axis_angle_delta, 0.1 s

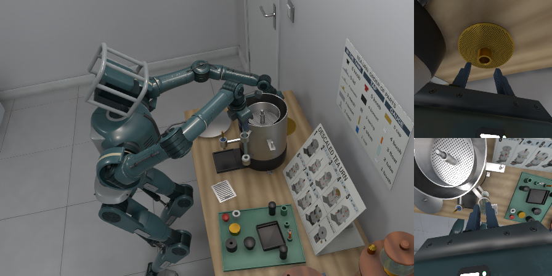R 511 -17 322, 15 10 -98, 52 -85 0, 14. L 695 290 62, 39 -21 -90, 50 87 1, 52. Base. Camera 518 -1146 1432, -10 69 -71, 99 2 -11

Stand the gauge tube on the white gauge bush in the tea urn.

right position: 0.0 0.0 -0.1; gripper: 0.4
left position: 0.0 0.0 0.0
base: 0.0 0.0 0.0
